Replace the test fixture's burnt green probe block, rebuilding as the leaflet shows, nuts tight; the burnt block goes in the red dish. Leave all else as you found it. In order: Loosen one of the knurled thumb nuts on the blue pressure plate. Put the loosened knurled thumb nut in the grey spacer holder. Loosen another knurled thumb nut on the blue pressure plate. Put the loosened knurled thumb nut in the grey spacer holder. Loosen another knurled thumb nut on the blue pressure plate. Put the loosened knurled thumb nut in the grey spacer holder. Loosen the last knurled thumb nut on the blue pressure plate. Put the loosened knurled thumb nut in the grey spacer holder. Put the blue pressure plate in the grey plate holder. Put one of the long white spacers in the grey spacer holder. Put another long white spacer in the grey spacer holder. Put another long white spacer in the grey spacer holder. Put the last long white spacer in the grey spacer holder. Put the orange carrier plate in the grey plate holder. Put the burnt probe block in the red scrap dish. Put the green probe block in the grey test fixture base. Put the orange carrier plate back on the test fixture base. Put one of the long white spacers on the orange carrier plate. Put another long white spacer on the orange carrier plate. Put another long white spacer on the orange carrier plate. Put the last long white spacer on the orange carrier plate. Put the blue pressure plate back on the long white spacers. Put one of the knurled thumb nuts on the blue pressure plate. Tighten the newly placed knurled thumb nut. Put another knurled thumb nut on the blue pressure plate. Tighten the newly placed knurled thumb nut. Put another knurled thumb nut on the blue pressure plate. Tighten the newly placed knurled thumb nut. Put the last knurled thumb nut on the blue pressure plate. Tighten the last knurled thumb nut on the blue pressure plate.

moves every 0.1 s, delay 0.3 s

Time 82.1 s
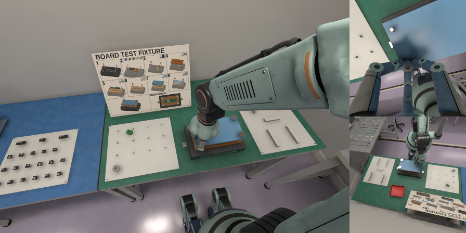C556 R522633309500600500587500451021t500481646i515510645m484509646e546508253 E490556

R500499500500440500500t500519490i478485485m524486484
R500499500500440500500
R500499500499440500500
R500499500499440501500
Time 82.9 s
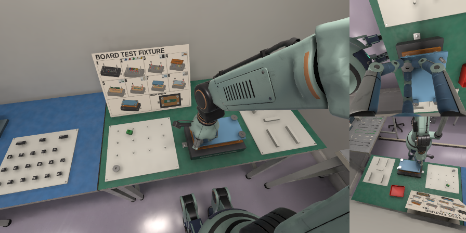C556 R522633309500600500540500592020t500482645i515509645m484510646e546508253 E490556

R501499500499440500500
R500499500500441501500
R501499500500441501500
R501499500500441500500i479485486m522485485
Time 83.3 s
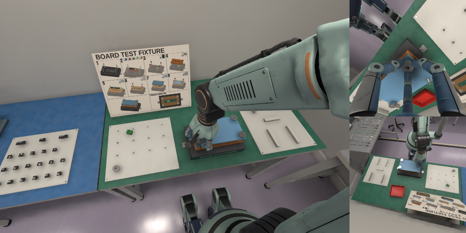C556 R522633309500600500443500582020t500482645i515509645m485510645e546508253 E490556

R500499500500440500500
R501498500500441500500
R501498500500441500500
R500499500500440500500
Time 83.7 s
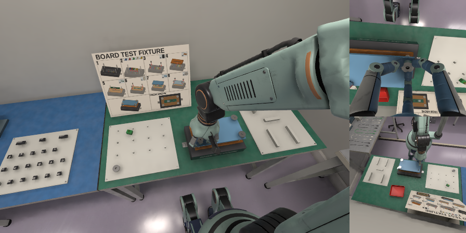C556 R522632309500600500402500518020t500482645i515509645m485510646e546508253 E490556

R500499500500440500500
R500498500500441500500
R500497500499445500500
R500498500499466500500
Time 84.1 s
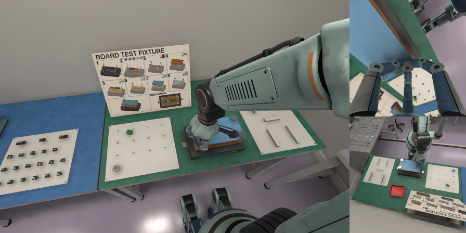C556 R522632309500600500425500434020t500482645i515509645m485510646e546508253 E490556

R500500500500487500500
Rt500517491i482486488m519485487
Rt500513494i486489492m515488491
R500499500
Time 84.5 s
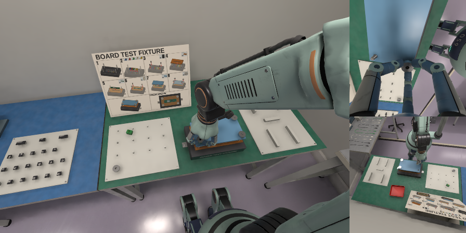C556 R522631309500600499488499401020t500482646i515509645m485510645e546508252 E490556

R500494500
R499489501500502500500t500514493
R490486501500512500500
R478485501500523500500
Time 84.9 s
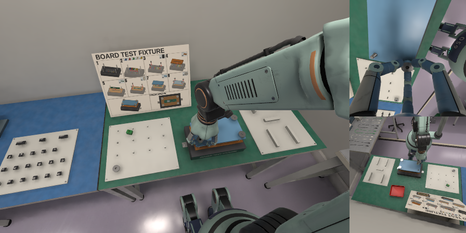C556 R522631309500600500490500400021t500481646i516508645m484509646e547507251 E490556

R463490502500535500500t500516492i485489491m516488490
R452497503500542500500t500518491i482488489m518486488
R446500503500546500500t500520490i480486487m521485486
R444500504500547500500t500521489i479486486m522485485
